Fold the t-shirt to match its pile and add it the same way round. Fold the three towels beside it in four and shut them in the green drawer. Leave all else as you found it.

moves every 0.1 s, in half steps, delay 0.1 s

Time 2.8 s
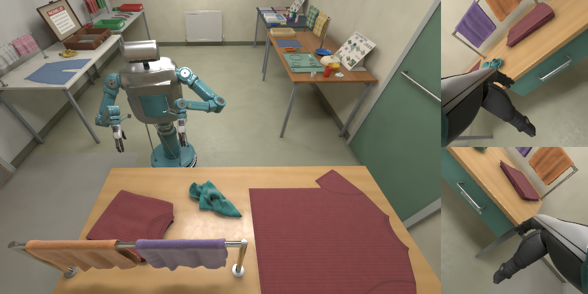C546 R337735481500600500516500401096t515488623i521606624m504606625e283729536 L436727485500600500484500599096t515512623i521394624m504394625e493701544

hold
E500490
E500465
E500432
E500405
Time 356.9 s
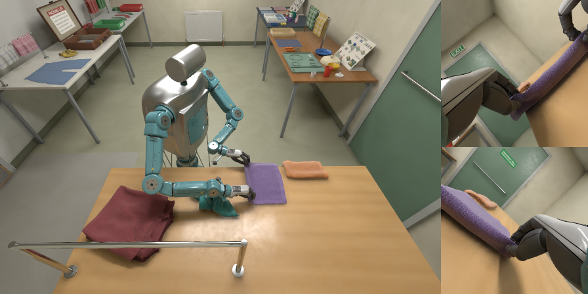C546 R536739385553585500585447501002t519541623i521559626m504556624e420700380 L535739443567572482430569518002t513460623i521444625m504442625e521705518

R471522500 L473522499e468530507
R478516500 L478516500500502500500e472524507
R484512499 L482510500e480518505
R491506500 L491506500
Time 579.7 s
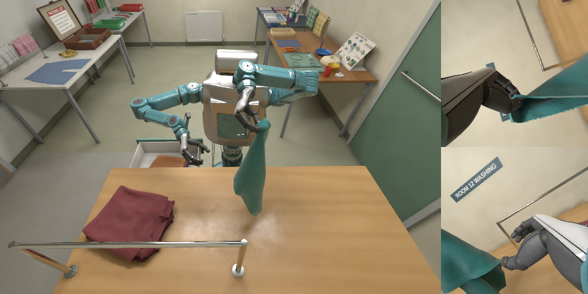C546 R480661389588526461459500409049t515515624i522579625m504579625e391660473 L530610375563546438567507574000t516460624i521446625m504447624e584604438

R502502498500506500500e502498496 L499502486499480488500
R502502498500506500500e503498494 L497502486497480490500
R502500500500506500500e503500494 L497502486497482490500
R502502498500506500500 L499504486497482488500
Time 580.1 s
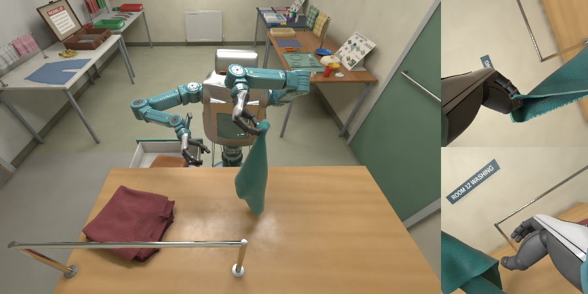C546 R480661389587526457456500410049t515515624i522579625m504579625e391659472 L530610372574541446558504582000t516460624i521446625m504447624e577604438

R502502498500506500500 L499504486497482488500
R502502498500504500500 L499502486499482490500
R502500498500504500500 L499500488499484492500
R502500500 L499500492497488492500
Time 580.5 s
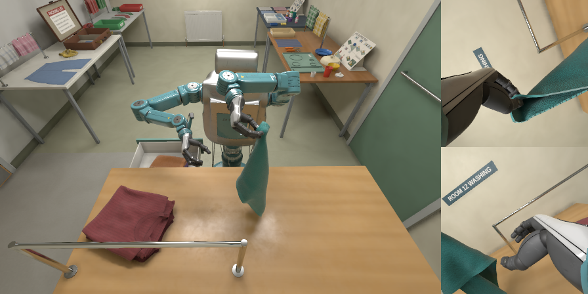C546 R481661388585526454452500412049t515515624i522579625m504579625e392660471 L530611369584534458545500589000t516460624i521446625m504447624e566605438

R502502500500502500500 L500502496497492494500
hold
hold
hold
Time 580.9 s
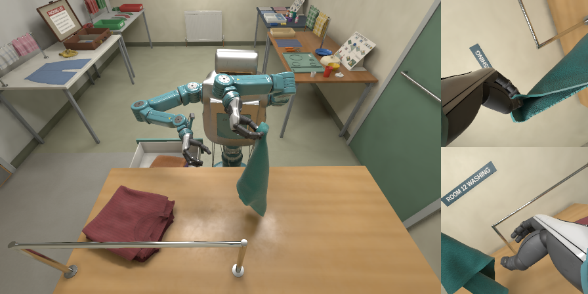C546 R481661388584526453451500413049t515515624i522579625m504579625e392661470 L531611369586531460542500591000t516460624i521446625m504447624e564606438

hold
hold
hold
L500500498500498500500
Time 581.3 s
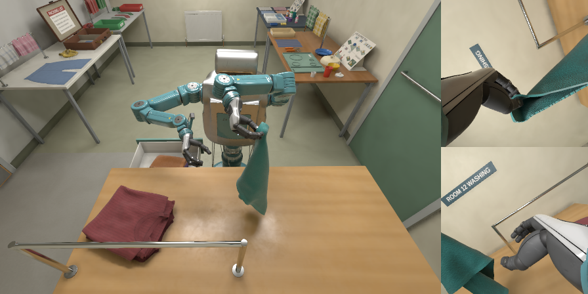C546 R481661388584526453451500413049t515515624i522579625m504579625e392661470 L530611369586531460542500591000t516460624i521446625m504447624e564606438

hold
L498500500
hold
hold
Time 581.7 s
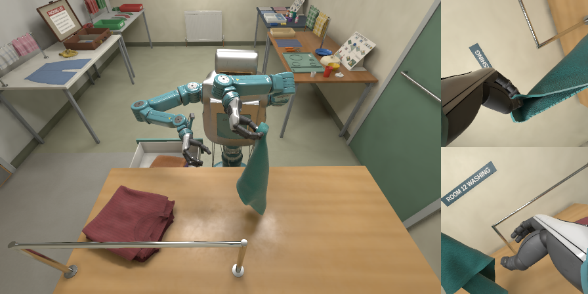C546 R481661388584526453451500413049t515515624i522579625m504579625e392661470 L530611369587531461541500591000t516460624i521446625m504447624e563606438

hold
hold
hold
hold
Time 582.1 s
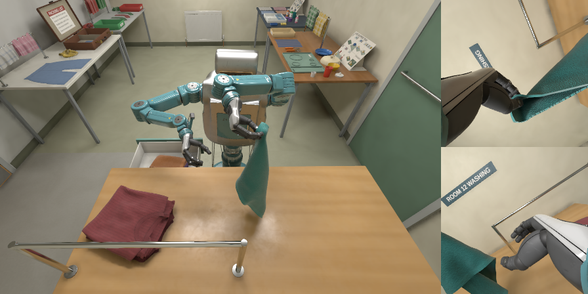C546 R481661388584526453451500413049t515515624i522579625m504579625e392661470 L530611369587531461541500591000t516460624i521446625m504447624e563606438

hold
hold
hold
hold
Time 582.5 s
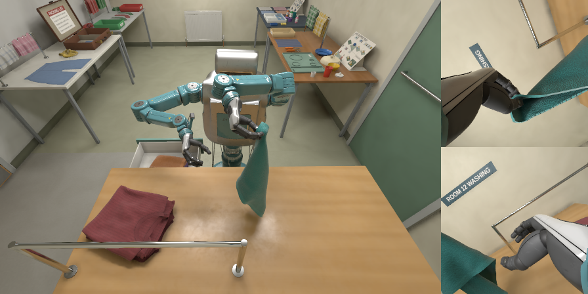C546 R481661388584526453451500413049t515515624i522579625m504579625e392661470 L530611369587531461541500591000t516460624i521446625m504447624e563606438

hold
hold
hold
hold
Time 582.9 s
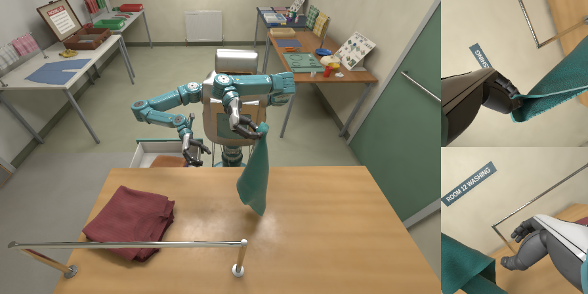C546 R481661388584526453451500413049t515515624i522579625m504579625e392661470 L530611369587531461541500591000t516460624i521446625m504447624e563606438

hold
hold
hold
hold
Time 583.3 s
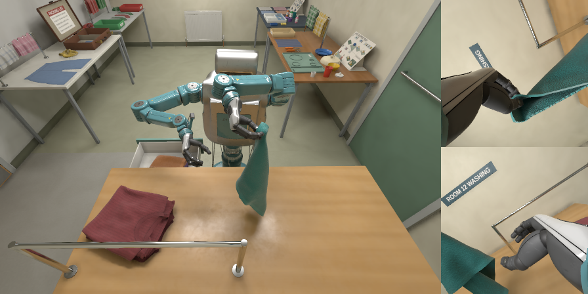C546 R481661388584526453451500413049t515515624i522579625m504579625e392661470 L530611369587531461541500591000t516460624i521446625m504447624e563606438

hold
R504500500500502500500 L502500498500500498500e501508494
R506498501500504500500 L504500498500498496500e499514490
R510498501500506500500 L504502496499496494500e495514490
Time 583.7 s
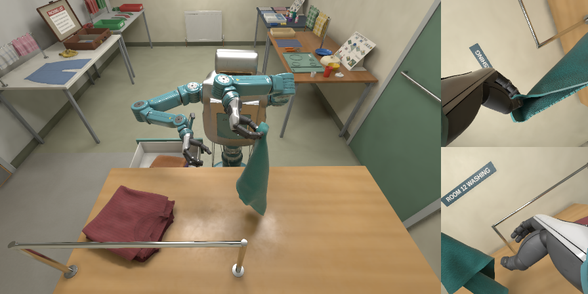C546 R482661388584526452450500413049t515515624i522579625m504579625e393661469 L531611368587530461541500591000t516460624i521446625m504447624e563608437

R512498501500508502500 L504500496497494492500e493512495
R514498501502510502500 L506500495497494492500
R516498500502510502500t500501500 L508502495497494490500
R516498500500508502500i500499500 L507502493497494490500
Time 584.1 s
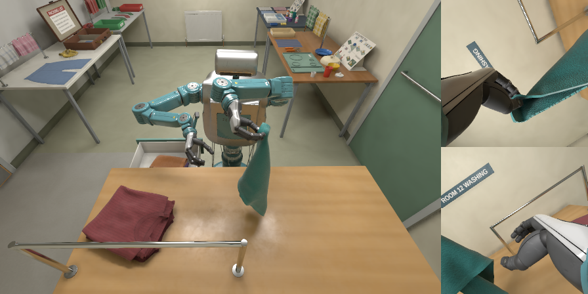C546 R484661388581527447445500416049t515515624i522579625m504579625e395661466 L532611368590525464537499593000t516460624i521446625m504447624e562609436

R516498500500510500500i499500500 L505502493497494490500e491510495
R516498500502510500500i500499500m500499500 L506500495495494490500
R518498500502510502500i500500501m500501500 L508502495495494492500e495514490
R518496500500510502500t500504500i500497500m500499500 L507502493497494492500e495516490
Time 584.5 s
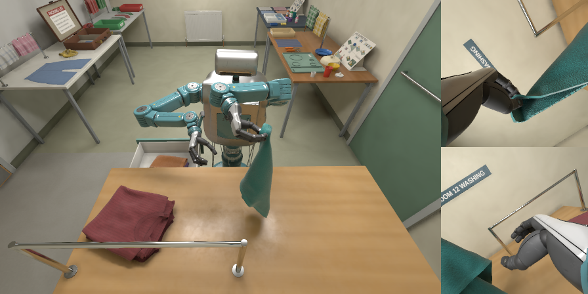C546 R487660388576528442439500420048t515516624i521578625m504578625e399662460 L533611367593517468533500594000t516460624i521446625m504447624e560611435

R518496498500510502500t500501500i500499500 L507502493497494490500e495514492
R518498500500508502500t500503500i500498500m500498500 L508500495497494490500e493512493
R518498500502508500500t500499500i500501500m500499500 L508502495497494490500e493512493
R518498500502510500500e531512471 L507502493497494490500e493512495
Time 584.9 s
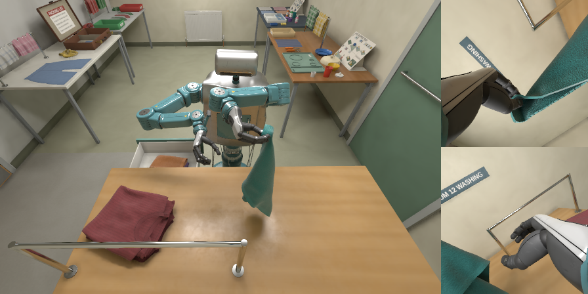C546 R492660388571529436433500425044t516518624i521577625m504577625e406661452 L535611365596510472528500596000t516460624i521446625m504447624e559614433

R518498500500510502500i499500500e535518470 L507502493497494490500e493512495
R520498498500510502500i500499500e537516470 L508502495499494490500e495514492
R520496498500510500500e537512472 L508500495497494490500e495512492
R520498500500510500500e538514474 L508500495497494490500e495512494
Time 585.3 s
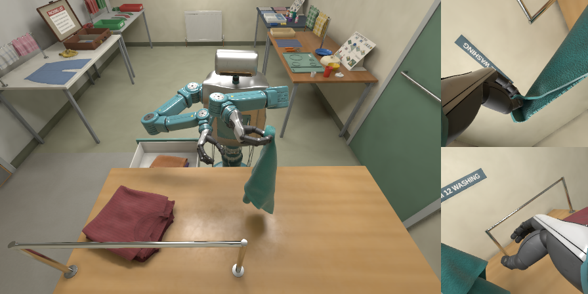C546 R495659387567530432429500430045t515517624i521577625m504577625e412664447 L537611364597503476524499597000t516460624i521446625m504447624e558617432

R518496500500510500500e540512474 L508502495497494490500e497510492
R520496500502510500500 L507502493499494490500e497514494
R520498500502510500500 L507502493499494490500e495516492
R518498500500510500500 L508502495497496490500e499512492
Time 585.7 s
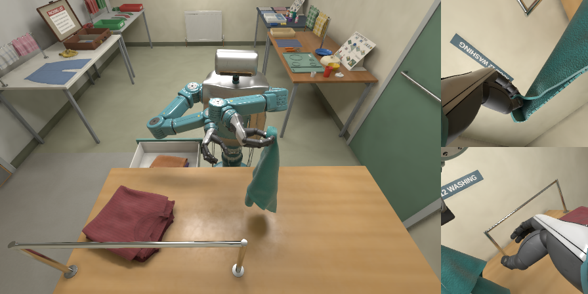C546 R500659387561531427423501436045t515517624i521577625m504577625e422666441 L539611363598495481519499598000t516460624i521446625m504447624e557620430

R516496500500508502500 L508500495497496490500e501510494
R514496499500506502500 L506500497499496494500e499512494
R510498499500504500500 L504502498500498496500
R506500499
